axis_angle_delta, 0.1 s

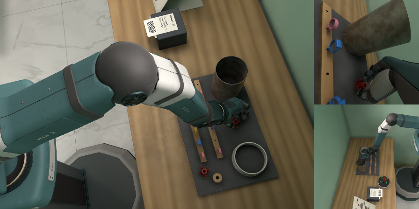R 664 47 34, 25 -34 -91, 83 56 2, 25, tips 16 29 124, 21 63 126, 4 74 125. Base. Camera 418 -187 945, 1 36 -93, 97 -22 -8

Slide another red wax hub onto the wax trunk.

position: 0.1 -0.1 0.1; rotation: 0.57 0.54 -0.62 4.1; gripper: 2.4; thumb: 0.0 0.0 0.0; index: 0.0 0.1 0.0; middle: 0.0 0.0 0.0
base: 0.0 0.0 0.0
